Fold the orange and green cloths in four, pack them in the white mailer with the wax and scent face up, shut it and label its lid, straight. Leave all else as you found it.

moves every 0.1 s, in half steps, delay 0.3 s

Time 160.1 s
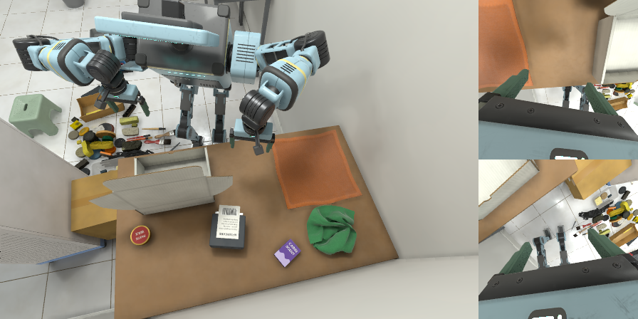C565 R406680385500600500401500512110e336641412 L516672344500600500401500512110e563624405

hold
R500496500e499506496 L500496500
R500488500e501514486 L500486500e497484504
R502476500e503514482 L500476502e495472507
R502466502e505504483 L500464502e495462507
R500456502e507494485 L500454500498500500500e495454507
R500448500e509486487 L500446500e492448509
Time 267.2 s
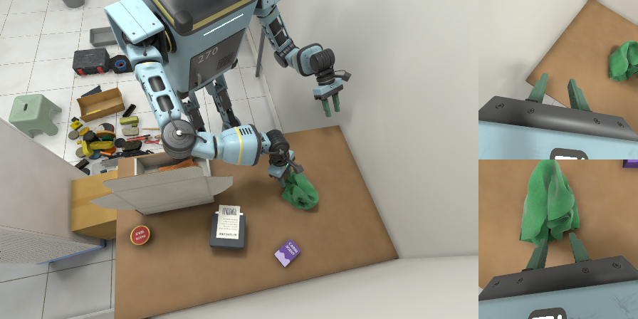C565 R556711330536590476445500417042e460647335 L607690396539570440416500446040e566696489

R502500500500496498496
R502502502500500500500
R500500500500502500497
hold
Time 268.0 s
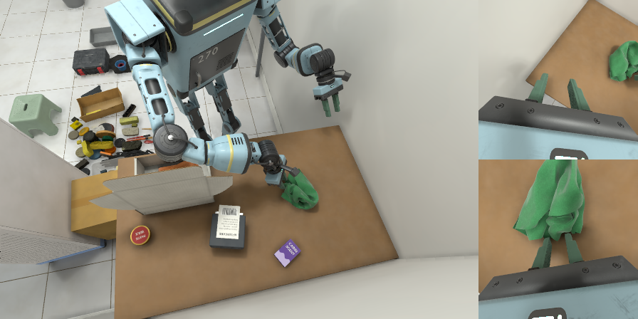C565 R555715328545588484467500406028e455649333 L607690396539570440416500446040e566696489

R504524499
R507542497
R504534499
R500512498
R500504500
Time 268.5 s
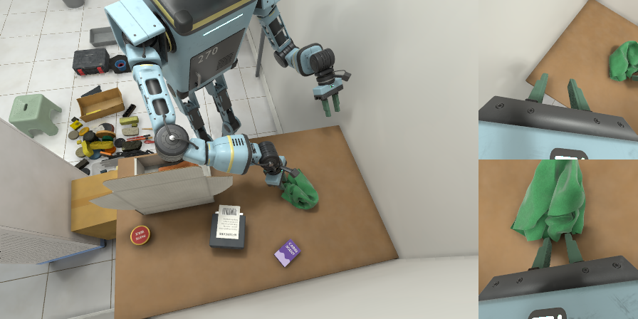C565 R555721328545588484467500406028e457651335 L607690396539570440416500446040e566696489

hold
hold
hold
R500502500
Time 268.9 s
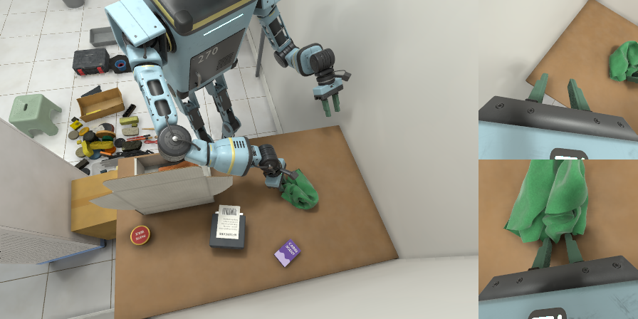C565 R555722328545588484467500406028e457652335 L607690396539570440416500446040e566696489

R500504500
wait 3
R501504504502500500490
R504504509504500499490
R504504509504500501490
R504502509502500500491
R506502513500500500494
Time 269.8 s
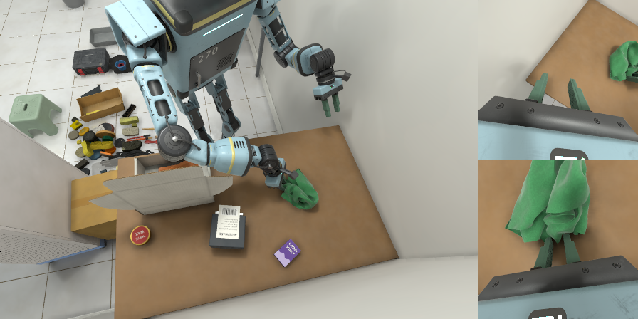C565 R556722328545588486467502406013e457653335 L607690396539570440416500446040e566696489

R506502513
R504500509500498500495
R503496505
hold
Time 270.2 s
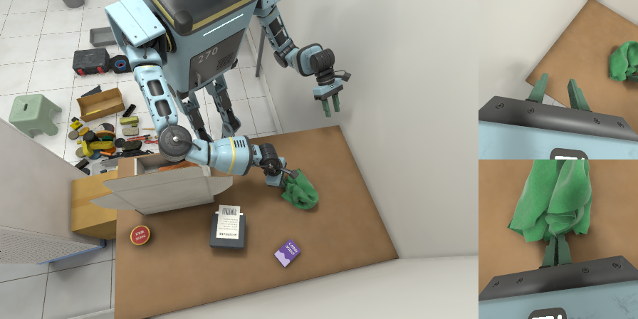C565 R556722330545588486467501406004e458653336 L607690396539570440416500446040e566696489

hold
hold
R473476511500504500500
R448456525500508500500
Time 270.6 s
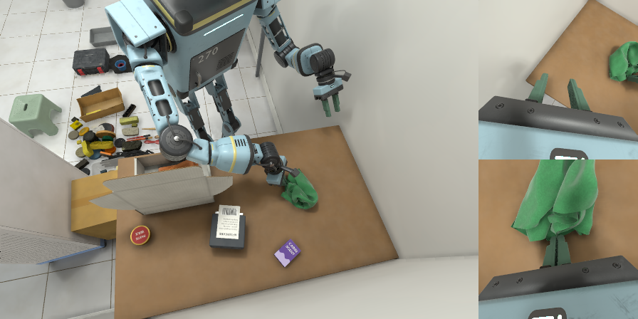C565 R557722331545588486468502405002e458653336 L607689396539570440416500446040e566696489

R436460534500510500500
R433478542500514500500
R433488542500516500500e454496487
R433488542500516502500
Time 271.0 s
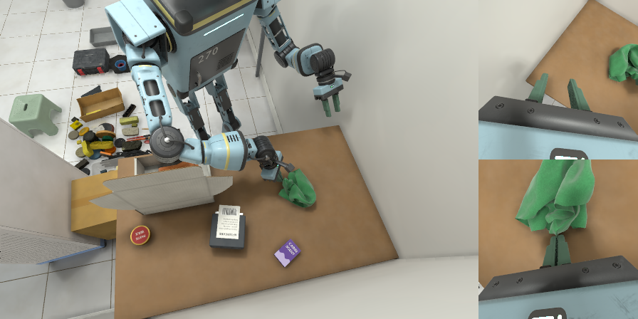C565 R546714336544588483462501408002e449650332 L607689396539570440416500446040e566696489

R433488542500516502500
R432488544498516502500
R433488542498514502500
R437488539500514500500e468500498
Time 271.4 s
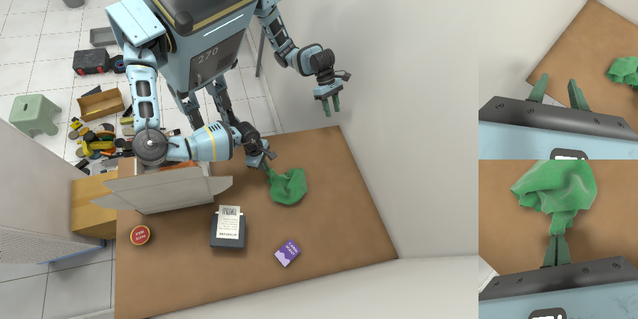C565 R533712344542588478452501412002e439650330 L607690396539570440416500446040e566697489

R461494523500510500500
hold
hold
hold
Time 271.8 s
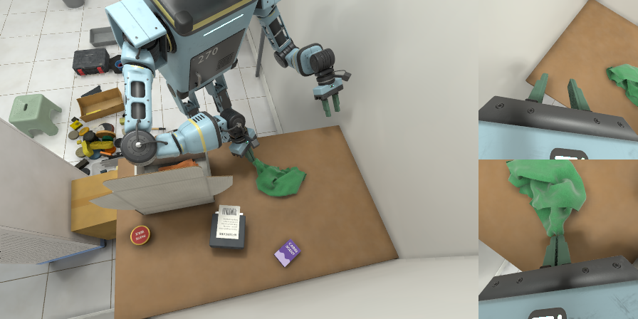C565 R520709352539588473444500417002e432650329 L607689396539570440416500446040e566697489

R500500500
R504492499
R532456494497500495500
R562418488492500488500
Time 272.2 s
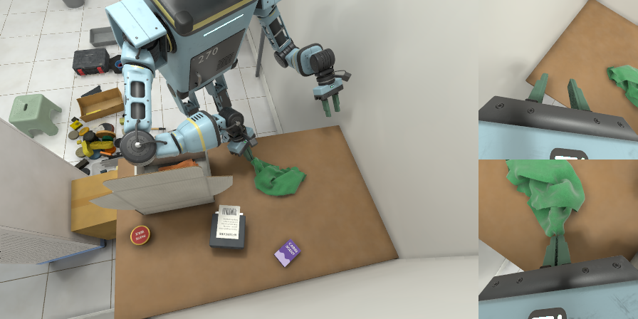C565 R520710352539588473444500417002e432650329 L607690396539570440416500446040e566697489

R576398484491500486500e550460495
R577396482491500486500e551454498
R575392482489500484500e549454499
R569394483489502484500e544456503
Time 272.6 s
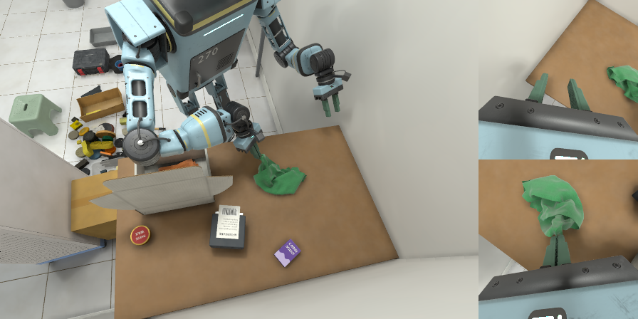C565 R531695350545584470444500417002e439645329 L607690396539570440416500446040e566697489

R564390484487502483500e542456504
R562382484485502481500e538452505
R554384484486502479500e532456504
R550378485484502477500e527454505
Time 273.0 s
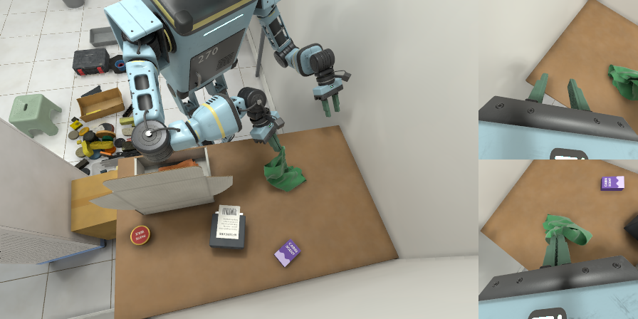C565 R546671346554575463443500418002e450635329 L607689396539570440416500446040e566696489

R547380487484502479500e527454507
R546376484484502479500e528452512
R546378484484504479500e528454514
R545376486484504477500e528452516
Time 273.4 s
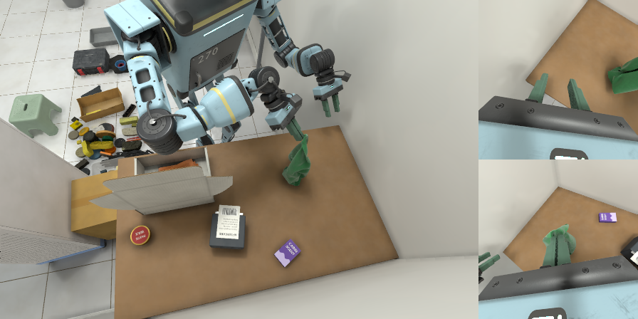C565 R558642342565559453442499418002e456625330 L607689396539570440416500446040e566696489

R545378486484502477500e529452518
R541386488484502479500e527458518
R526428493491502486500
R509476498
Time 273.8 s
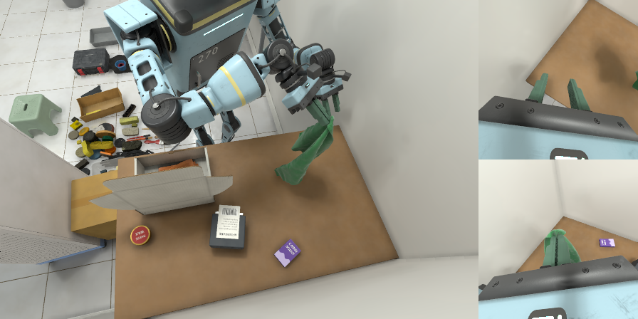C565 R567619340572544446440500420002e462615334 L607690396539570440416500446040e566696489

R500496498
R498500498498500500500
hold
hold
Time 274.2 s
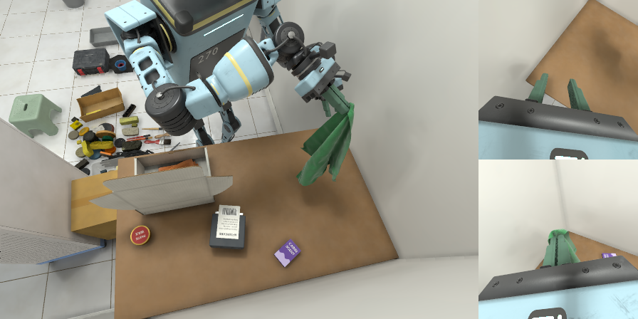C565 R570610339574538444440500420002e465611335 L607690396539570440416500446040e566697489

hold
hold
hold
hold
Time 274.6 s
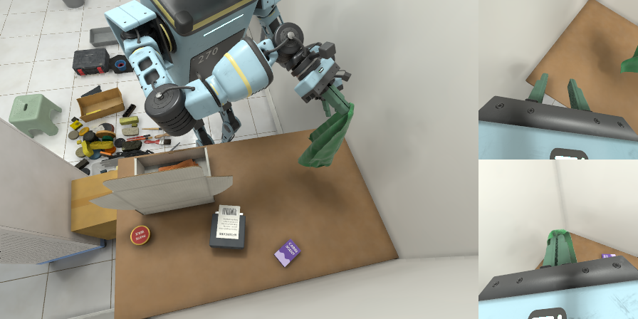C565 R570610339574537444440500420002e464611335 L607690396539570440416500446040e566697489

hold
hold
hold
hold
